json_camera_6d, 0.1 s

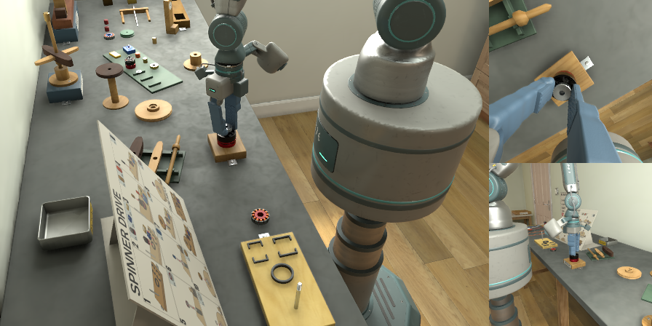R -36 -96 1110, -1 77 63, 61 -50 62, 27. Base. Camera 704, 2 -77 -64
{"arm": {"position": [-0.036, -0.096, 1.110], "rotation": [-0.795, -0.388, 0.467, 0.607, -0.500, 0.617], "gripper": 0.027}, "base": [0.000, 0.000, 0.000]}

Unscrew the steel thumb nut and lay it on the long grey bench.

{"arm": {"position": [-0.037, -0.099, 1.110], "rotation": [-0.863, -0.330, 0.383, 0.506, -0.545, 0.669], "gripper": 0.000}, "base": [0.000, 0.000, 0.000]}
